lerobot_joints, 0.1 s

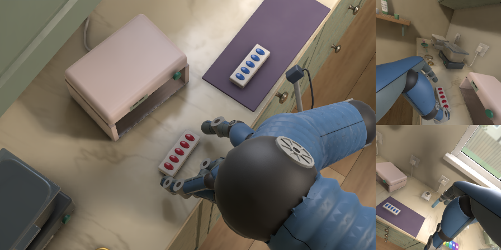R joints 159 7 -4 126 1 5 -9, 618 -320 1123, 0 0 -100, 100 0 0, 154, tips 26 -17 196, 37 167 199, 7 168 200, -22 168 194. L joints 99 -1 42 107 61 94 42, 651 133 886, 72 0 -69, -1 -100 -1, 73, tips 27 -7 198, 27 -141 200, 11 -70 119, -18 -65 106. Torso joints 338. Camera 442 459 2004, 21 -31 -93, -83 -56 0
{"right_j1.pos": 158.7, "right_j2.pos": 6.8, "right_j3.pos": -4.1, "right_j4.pos": 125.6, "right_j5.pos": 1.1, "right_j6.pos": 4.5, "right_j7.pos": -9.2, "right_grip.pos": 100, "right_thumb_x.pos": 26.4, "right_thumb_y.pos": -17.3, "right_thumb_z.pos": 196.4, "right_index_x.pos": 37.1, "right_index_y.pos": 167.0, "right_index_z.pos": 198.5, "right_middle_x.pos": 7.0, "right_middle_y.pos": 167.8, "right_middle_z.pos": 199.6, "right_ring_x.pos": -22.0, "right_ring_y.pos": 168.4, "right_ring_z.pos": 193.7, "left_j1.pos": 98.9, "left_j2.pos": -0.6, "left_j3.pos": 41.7, "left_j4.pos": 106.7, "left_j5.pos": 60.9, "left_j6.pos": 94.3, "left_j7.pos": 41.5, "left_grip.pos": 47, "left_thumb_x.pos": 26.6, "left_thumb_y.pos": -7.3, "left_thumb_z.pos": 198.1, "left_index_x.pos": 26.5, "left_index_y.pos": -141.3, "left_index_z.pos": 199.8, "left_middle_x.pos": 11.0, "left_middle_y.pos": -70.4, "left_middle_z.pos": 119.0, "left_ring_x.pos": -18.3, "left_ring_y.pos": -64.7, "left_ring_z.pos": 106.1, "t1.pos": 337.9}

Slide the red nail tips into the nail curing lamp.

{"right_j1.pos": 158.8, "right_j2.pos": 6.9, "right_j3.pos": -4.1, "right_j4.pos": 125.7, "right_j5.pos": 1.1, "right_j6.pos": 4.4, "right_j7.pos": -9.2, "right_grip.pos": 100, "right_thumb_x.pos": 26.3, "right_thumb_y.pos": -17.3, "right_thumb_z.pos": 196.4, "right_index_x.pos": 37.1, "right_index_y.pos": 167.0, "right_index_z.pos": 198.5, "right_middle_x.pos": 7.0, "right_middle_y.pos": 167.8, "right_middle_z.pos": 199.6, "right_ring_x.pos": -22.1, "right_ring_y.pos": 168.4, "right_ring_z.pos": 193.7, "left_j1.pos": 97.0, "left_j2.pos": -1.2, "left_j3.pos": 41.0, "left_j4.pos": 103.3, "left_j5.pos": 60.4, "left_j6.pos": 93.3, "left_j7.pos": 41.2, "left_grip.pos": 46, "left_thumb_x.pos": 26.6, "left_thumb_y.pos": -6.3, "left_thumb_z.pos": 198.1, "left_index_x.pos": 26.5, "left_index_y.pos": -142.4, "left_index_z.pos": 199.8, "left_middle_x.pos": 11.0, "left_middle_y.pos": -70.3, "left_middle_z.pos": 120.0, "left_ring_x.pos": -18.3, "left_ring_y.pos": -64.7, "left_ring_z.pos": 107.1, "t1.pos": 337.9}
